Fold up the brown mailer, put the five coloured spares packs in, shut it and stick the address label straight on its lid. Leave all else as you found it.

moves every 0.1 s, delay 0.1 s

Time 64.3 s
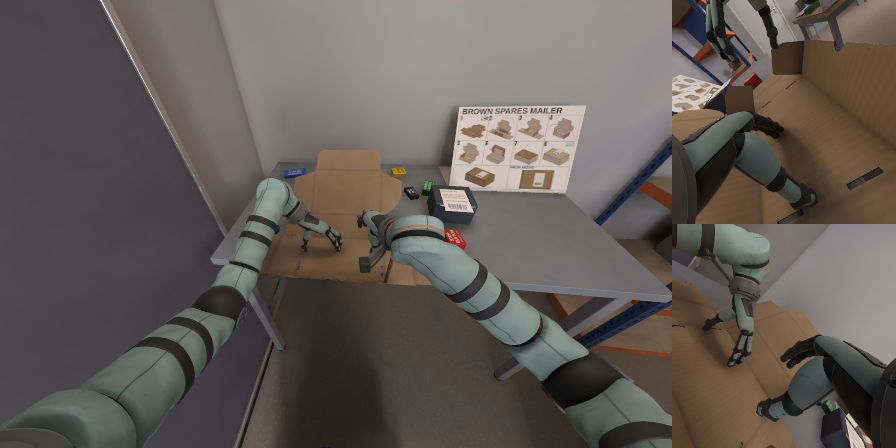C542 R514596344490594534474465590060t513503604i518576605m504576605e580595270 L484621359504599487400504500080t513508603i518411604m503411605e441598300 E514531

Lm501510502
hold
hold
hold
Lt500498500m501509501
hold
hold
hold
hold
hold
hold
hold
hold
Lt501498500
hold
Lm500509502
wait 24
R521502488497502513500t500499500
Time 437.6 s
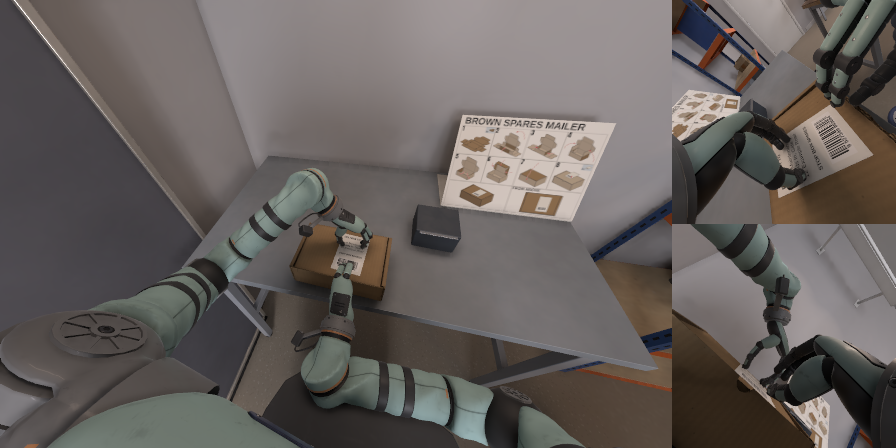C549 R503616313520555581513416553015t512525604i518553606m504552605e564616247 L507620337501600501400501508039t513487604i518434605m504435605e428604304 E522543

R540484495494494501500e549487499 L500495494
R541482499494494501500e550481501 L498490489
R539481502495494501500e547478500 L495491482t500500501m500501500
R538480505496495500500e544475499 L493496475m500504499
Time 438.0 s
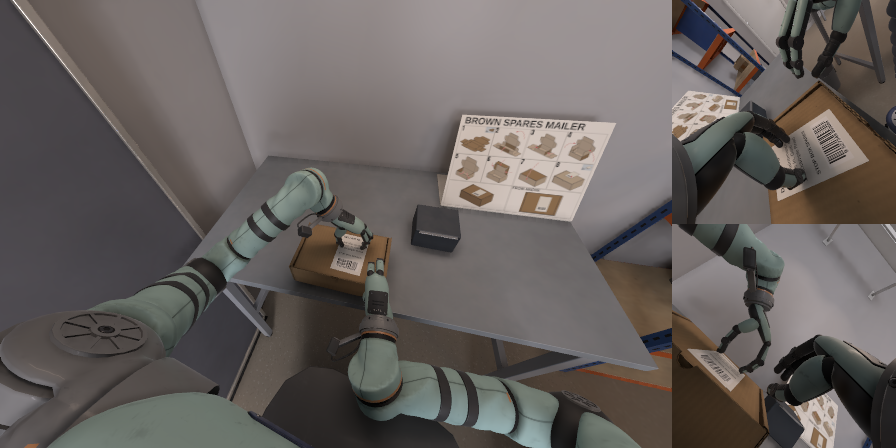C549 R519610310511562577509422562014t512526604i518553606m504552605e584611246 L506619335500600501400500508042t513487604i518434605m503429606e427604304 E522543

R537480507496495500500e543470498 L493500474m500505499
R537480508496495501500e542466496 L494502477
R538480509495495500500e542462494 L497506486
R535481508496496500500e538461492 L499508494
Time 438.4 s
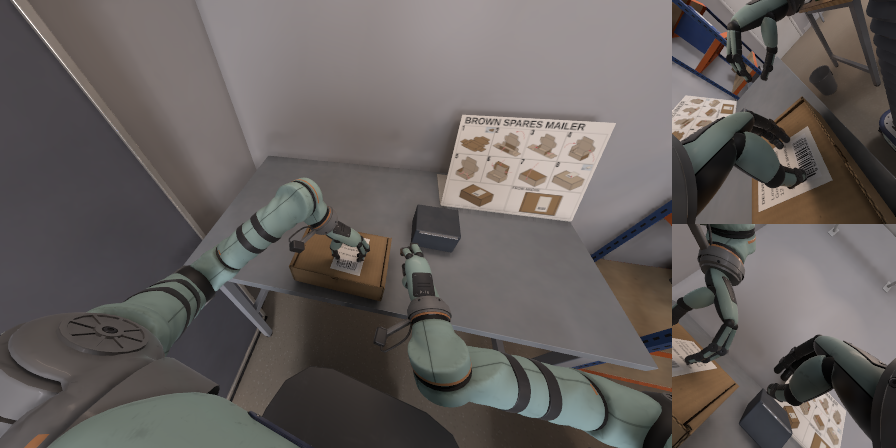C549 R535602313504568574504426567014t512526604i518553606m504552605e604598245 L503619325500600501400500508040t513487605i518434605m504434605e422606300 E522543

R521488505498498501500 L500504498
R507495501 L500499500
L500493505
L502488513
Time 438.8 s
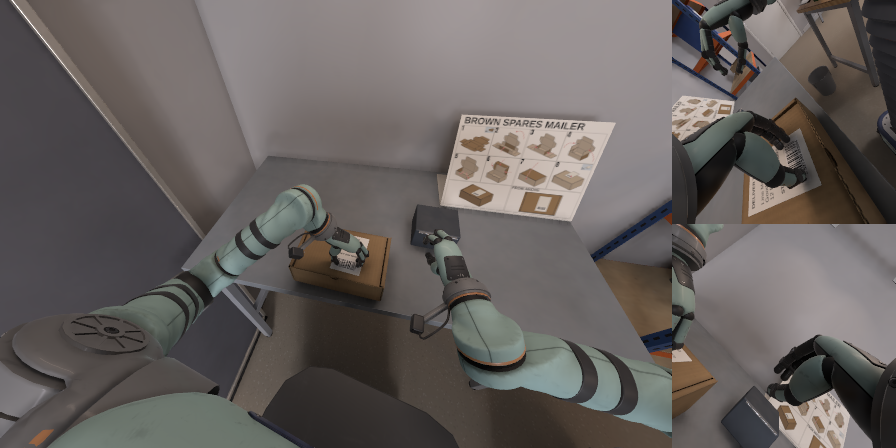C549 R545597316501571571502429571014t512526604i518553606m504552605e614587243 L503621324500600500400500508039t513487605i518434605m503435605e421607298 E522543

L506490523
L509496531
L510499533e521495513
L509501530e520497510
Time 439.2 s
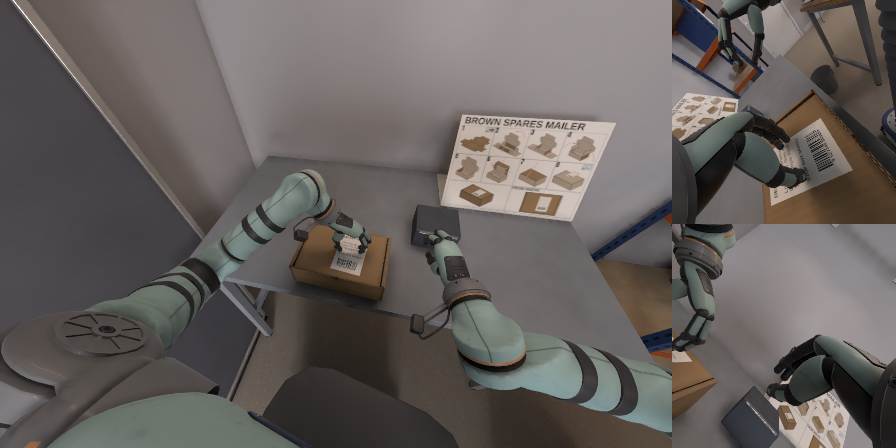C549 R545597316501571571502429571014t512526604i518553606m504552605e614587243 L505618333500600500400500509040t513487605i518434605m503435605e425603304 E522543

L505506518e513500504
L501509506e506504498
L500505500
L499500499
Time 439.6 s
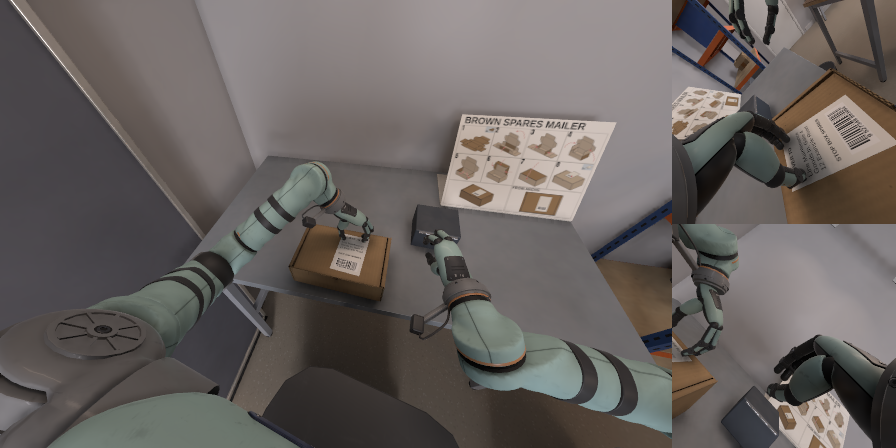C549 R545597316501571571502429571014t512526604i518553606m504552605e614587242 L508620342500600500400500509039t513487605i518434605m504435605e431602306 E522543

L499490500
L498477500
L491471499
L481471498
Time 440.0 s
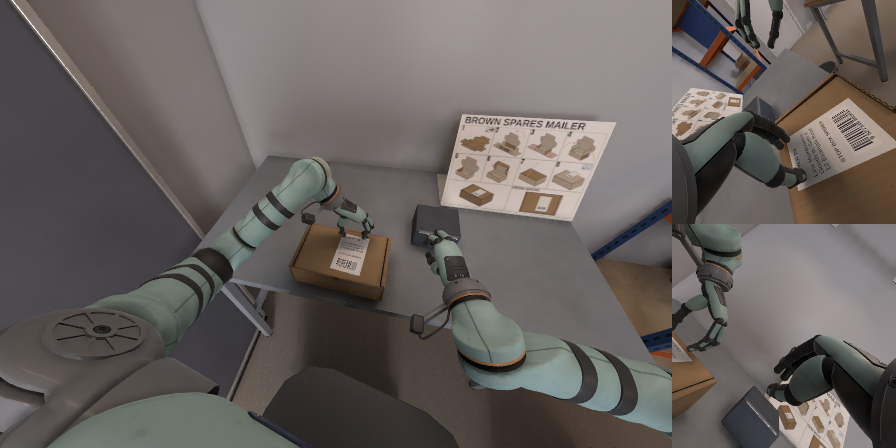C549 R545597316501571571502429571014t512526604i518553606m504552605e614587242 L507616342500600500400500508040t513487605i518434605m503434605e430600308 E522543

L469476496e475488500
L459483495e468491493
L454486495e464491489
L453486495e464489487
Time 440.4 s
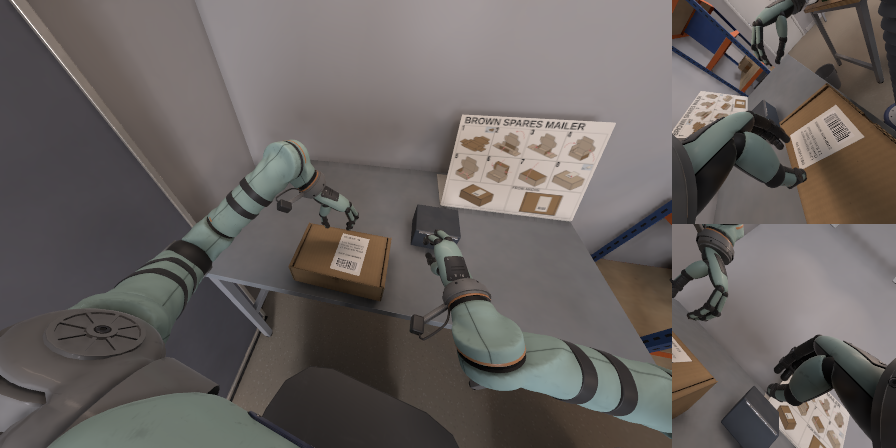C549 R545597316501570571502429570014t512526604i518553606m504552605e614587242 L495606341500600501400500508040t513487605i518434605m503434605e419594309 E522543

L454486494e464487486
L455487494e466486484
L454487495e468485483
L457487495e471485483
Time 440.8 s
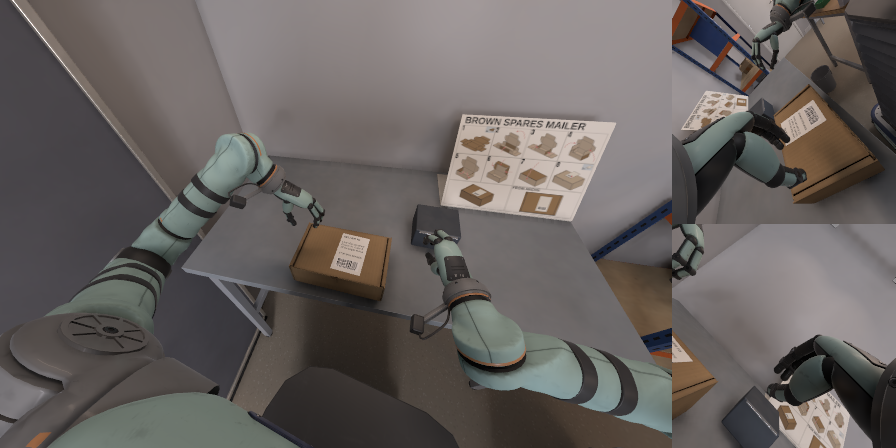C549 R545597316501571571502429571014t512526604i518553606m504552605e614587242 L475600339501600501400500508040t513487605i518434605m503434605e403589302 E522543

L474492496e483491490
L492496498
hold
hold
